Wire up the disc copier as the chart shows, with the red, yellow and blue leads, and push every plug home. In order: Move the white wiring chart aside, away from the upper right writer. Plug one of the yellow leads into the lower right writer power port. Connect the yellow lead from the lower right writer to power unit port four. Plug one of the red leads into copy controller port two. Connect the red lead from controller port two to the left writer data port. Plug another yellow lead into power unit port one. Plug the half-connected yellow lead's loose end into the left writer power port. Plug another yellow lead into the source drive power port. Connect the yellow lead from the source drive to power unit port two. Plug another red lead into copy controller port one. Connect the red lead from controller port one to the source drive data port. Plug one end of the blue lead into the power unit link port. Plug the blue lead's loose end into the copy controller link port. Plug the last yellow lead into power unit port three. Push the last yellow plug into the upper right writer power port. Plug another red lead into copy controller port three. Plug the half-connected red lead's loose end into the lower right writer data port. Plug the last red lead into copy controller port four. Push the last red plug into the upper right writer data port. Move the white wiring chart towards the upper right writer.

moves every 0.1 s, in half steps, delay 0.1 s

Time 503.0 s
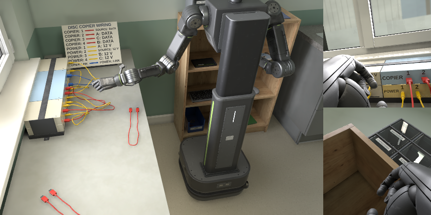C538 R607712689458549577454416529013t514521590i514557591m506537562r491534555l482532551e663694583 L419712565437571531573543553013t514479591i514443592m505463562r492466556l482467550e515707614

L591548470485542462500e586502376
L596540463487536463500e579490383
L595532457489530465500e572482394
L591524456491524467500e565474408
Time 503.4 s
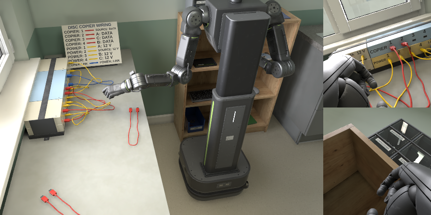C538 R607712689458549577454416529013t514521590i514557591m506537562r491534555l482532551e663694583 L435722561464586537592527526013t514479591i514443592m505463562r492466556l482467550e531708591

L582516458493520469500e556470419
L574510461494516473500e549470432
L564506466496512478500e539472445
L551502473498508482500e530476459
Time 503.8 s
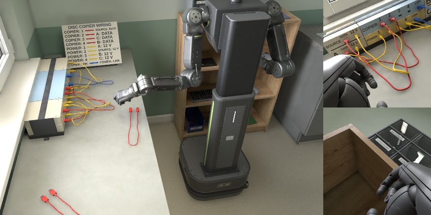C538 R607712689458549577454416529013t514521590i514557591m506537562r491534555l482532551e663694583 L452726552487593535599510513013t514479591i514443592m505463562r492466556l482467550e542703576

L536500481499504486500e521482470
L521498490499502492500
L510498497
hold
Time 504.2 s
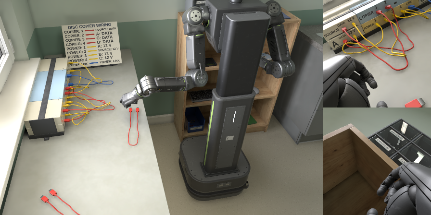C538 R607711689458549577454416529013t514521590i514557591m506537562r491534555l482532551e663694583 L460726548497594534600500509013t514479591i514443592m505463562r492466556l482467550e547700570

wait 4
L500500502
hold
hold
hold
L499516510t500499500e492510517
L498536518e484522539
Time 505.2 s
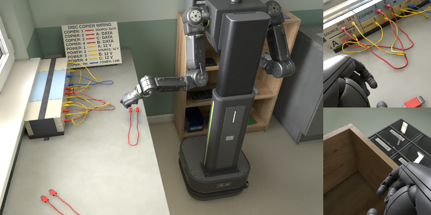C538 R607711689458549577454416529013t514521590i514557591m506537562r491534555l482532551e663694583 L460726548497594534600500509013t514479591i514443592m505463562r492466556l482467550e547700569

L498556526e476532558
L497564530e474532566
L497562528498502500500e481524554
L498554522e491516535
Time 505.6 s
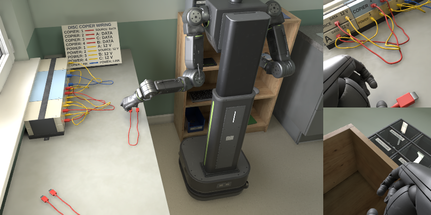C538 R607711689458549577454416529013t514521590i514557591m506537562r491534555l482532551e663694583 L459735551497594534600500509012t514478591i514443592m505463562r492466556l482467550e544705578

L501544514
L501534506
L502524502
L502516502t500498500i500503500
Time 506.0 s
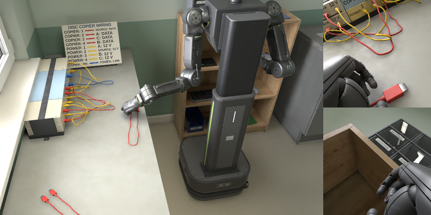C538 R607711689458549577454416529013t514521590i514557591m506537562r491534555l482532551e663694583 L459744554497594534600500508012t514478591i514443592m505463562r492466556l482467550e542707583

L500510502t500495500i500505500
L500506502
Li500505500
Li501505500
